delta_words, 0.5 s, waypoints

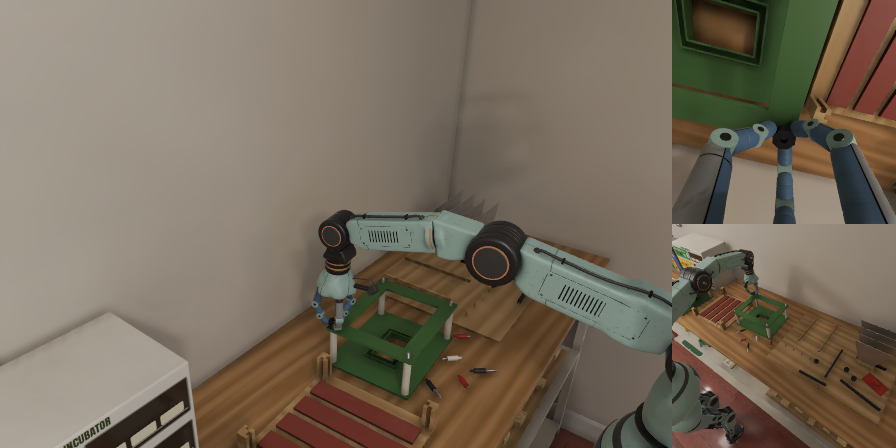R 11 786 1080, -3 100 2, -76 -1 -65, 21, tips 0 -18 146, 16 8 146, -17 11 146. Base. Camera 1739, 1 44 90, 100 -2 0

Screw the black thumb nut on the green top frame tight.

R up 1 tipnear 2 cw 63 tipleft 1 close 15t500511495i485493492m512491493 B500500500
